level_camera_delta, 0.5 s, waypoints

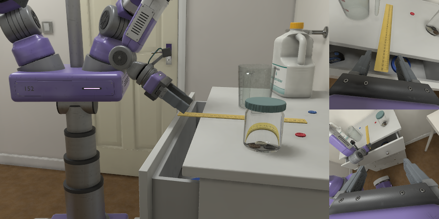R -348 -46 723, 78 63 -3, -27 28 -92, 94. L 60 215 865, 80 57 -18, -21 0 -98, 62. Camera 246, 0 26 97, 100 0 0

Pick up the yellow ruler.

R501500500 L522519496500500500487
